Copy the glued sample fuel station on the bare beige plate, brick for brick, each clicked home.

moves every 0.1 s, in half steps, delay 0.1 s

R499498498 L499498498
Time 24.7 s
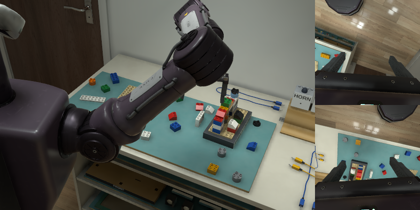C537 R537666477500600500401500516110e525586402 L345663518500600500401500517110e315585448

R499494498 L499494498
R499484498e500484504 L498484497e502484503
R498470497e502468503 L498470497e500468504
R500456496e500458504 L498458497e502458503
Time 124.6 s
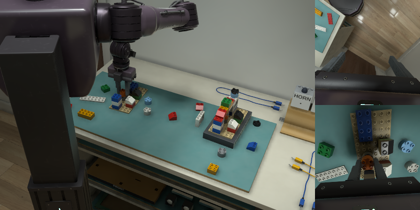C537 R466732578501600500592500461030e526631550 L330634576500600500400500494110e318556501

R503498497
R503500495
R503500495
R504500499
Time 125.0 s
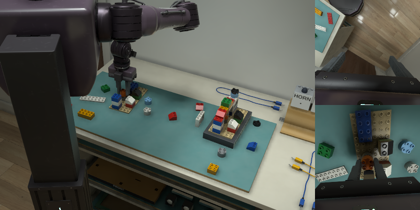C537 R466732578500600500592500461030e527631550 L331634576500600500400500494110e318556501

R500500503
R496500501
R497500497
R503500495
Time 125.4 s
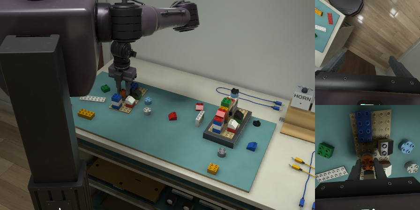C537 R466732578500600500592500461030e526631550 L331634576500600500400500494110e318556501

R503502495
R503504497
R502508499
R502514499
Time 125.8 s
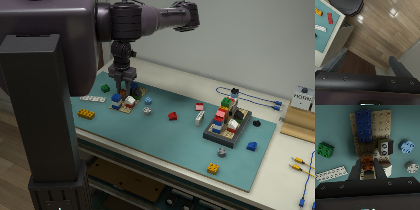C537 R466732578500600500592500461030e527631549 L331634576500600500400500494110e318556501

R503516497
R503516497
hold
hold
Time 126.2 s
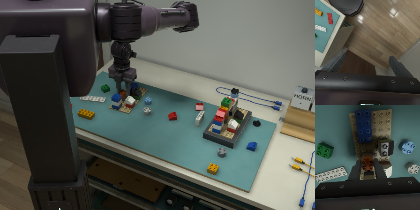C537 R466733578500600500592500461030e526631550 L330634576500600500400500494110e318556501

hold
R503508497500500500510
R502500499500500500512
hold
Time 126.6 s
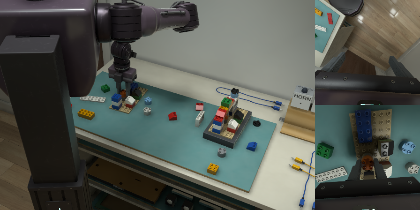C537 R466733578500600500592500461031e527632550 L330634576500600500400500494110e318556501

hold
hold
R500494497
R500480497
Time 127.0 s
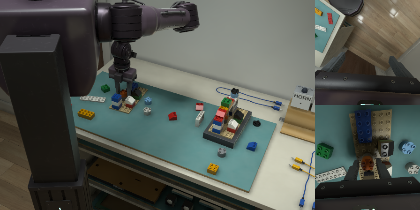C537 R466733578500600500592500461042e527631549 L331634576500600500400500494110e318556501

R502464499500500500485
R511456494
R525456487
R548466476
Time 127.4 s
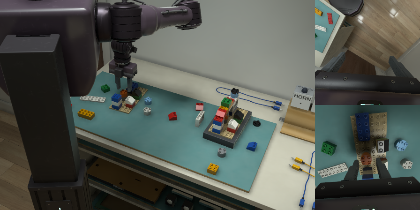C537 R468725577500600500592500461042e531628547 L330634576500600500400500494110e318556501

R569480467
R590492458500502500500e562472434
R604500451
R610502449500502500500
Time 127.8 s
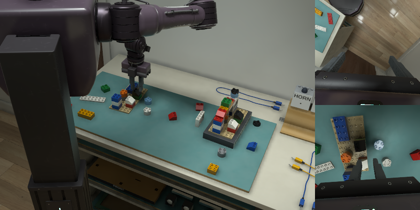C537 R484722570500600500592500461027e540623537 L331634576500600500400500494110e318556501

R612502445
R611500446500502500500
R610500449500502500500
R612500447500502500500
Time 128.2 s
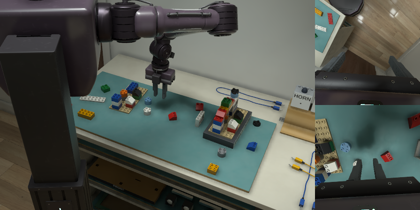C537 R512723557500600500591500459027e554616508 L331634576500600500400500494110e318556501

R611500446500504500500
R608500448
R602502451500502500500
R585506459e498486450
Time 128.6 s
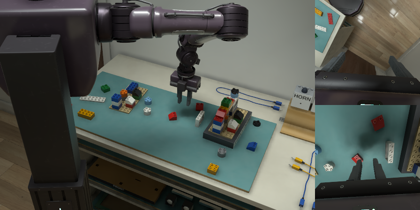C537 R533723547500600500591500458027e555610493 L331634576500600500400500494110e318556501

R567514468e497496471
R543524480
R523530487
R508520494
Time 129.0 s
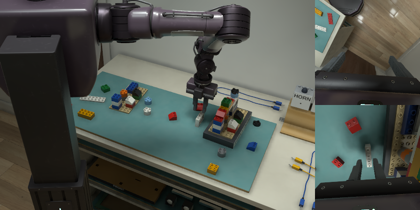C537 R546727541500600500590500457027e555608485 L331634576500600500400500494110e318556501

hold
hold
hold
hold
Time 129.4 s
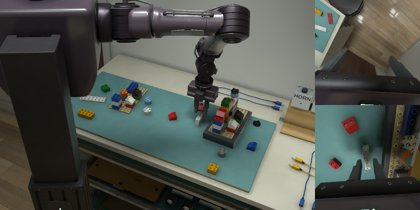C537 R546729541500600500590500457027e555608486 L331634576500600500400500494110e318556501

hold
R496498501
hold
hold
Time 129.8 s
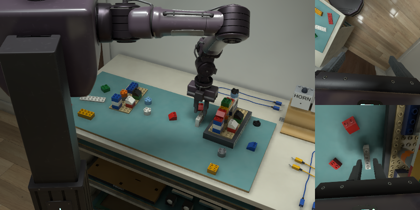C537 R546729541500600500590500457027e555608486 L331634576500600500400500494110e318556501

hold
R499508498
R498518501
R497526500
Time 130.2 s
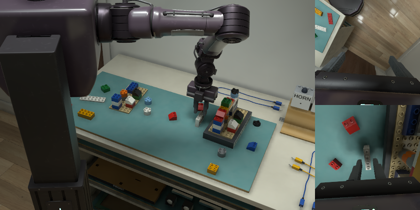C537 R546731541500600500590500457027e555609488 L331634576500600500400500494110e318556501

R499530498
R499530498
R500524497
R499518496
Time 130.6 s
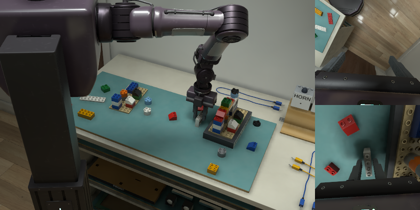C537 R546738541500600500590500457027e555611493 L331634576500600500400500494110e318556501

R499512498500500500473
R499504498
hold
hold
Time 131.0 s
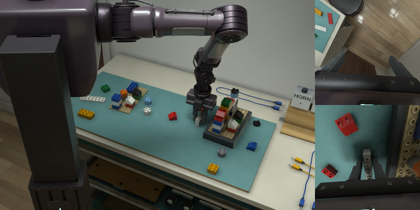C537 R546739541500600500590500457027e555611494 L331634576500600500400500494110e318556501

R499498498
hold
R499496498
R496480501
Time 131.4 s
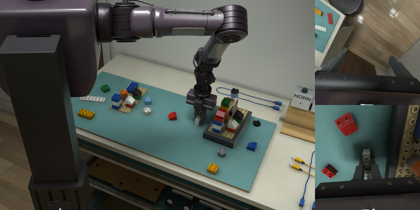C537 R546739541500600500590500457015e555611494 L331634576500600500400500494110e318556501

R489464506
R471460518
R451466532
R431476551
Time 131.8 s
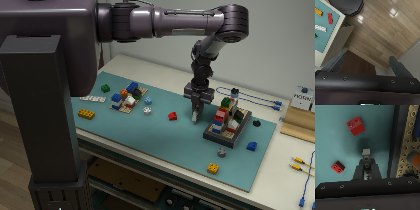C537 R540732545500600500590500457015e555611493 L331634576500600500400500494110e318556501

R415482564499498498500
R406484569
R403484571500498500500
R402484572e477524596
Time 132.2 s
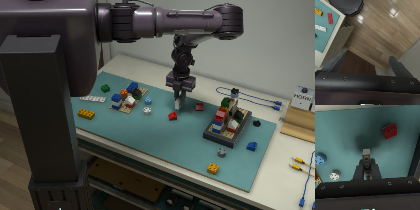C537 R521728561500600500591500458015e554616509 L331634576500600500400500494110e318556501

R400484571500498500500e468522601
R403482571e459520601
R402484570500498500500e449516601
R402484573
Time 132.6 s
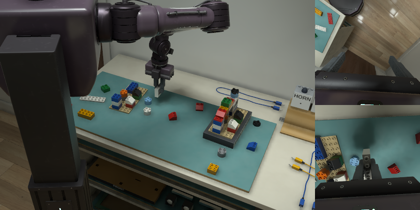C537 R499725577500600500591500460015e545621530 L331634576500600500400500494110e318556501

R403486571503498500500
R413488564
R426494552500498500500
R445508540
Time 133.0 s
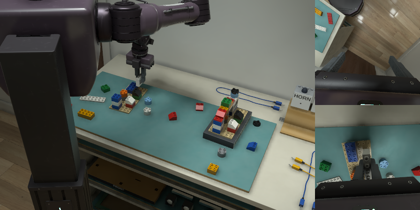C537 R480723592500600500592500461015e532624547 L331634576500600500400500494110e318556501

R463522528
R482532512
R495530504
R502518499
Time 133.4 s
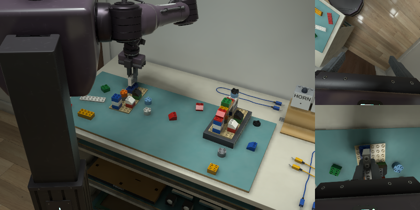C537 R475729596500600500592500461015e525627552 L330634576500600500400500494110e318556501

hold
hold
hold
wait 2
R503500497
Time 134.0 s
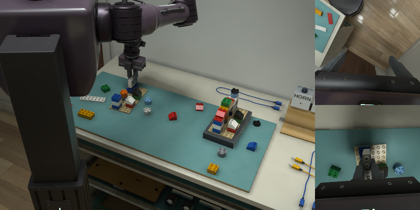C537 R475729596500600500592500461015e525627552 L331634576500600500400500494110e318556501

hold
hold
hold
R502506496500498500500
R505514496
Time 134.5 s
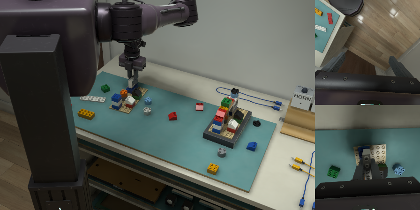C537 R475730596500600500592500461015e525628552 L331634576500600500400500494110e318556501

R502512499
hold
R497502497
R498502494
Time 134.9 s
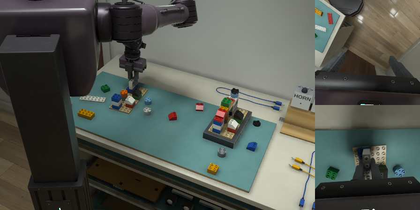C537 R476732596500600500592500462015e525628552 L331634576500600500400500494110e318556501

R501500494
R504498499
R504500499
R500504497
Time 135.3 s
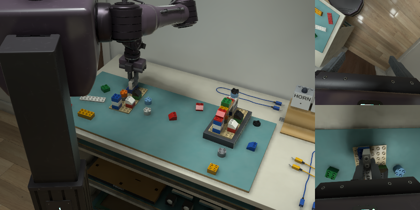C537 R476732596500600500592500462015e525628552 L331634576500600500400500494110e318556501

R500512497
R500518497
hold
R501514494
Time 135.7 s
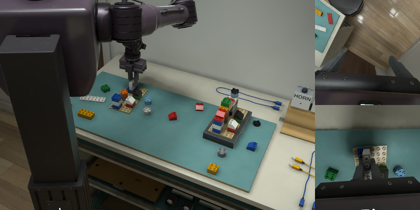C537 R476733596500600500592500462015e525629552 L331634576500600500400500494110e318556501

hold
hold
R499506496500500500510
R499500496500500500512
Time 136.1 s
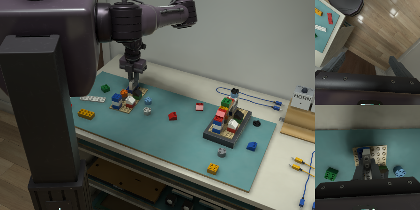C537 R476733596500600500592500462015e525629552 L330634576500600500400500494110e318556501

R499498496
hold
hold
R500496497
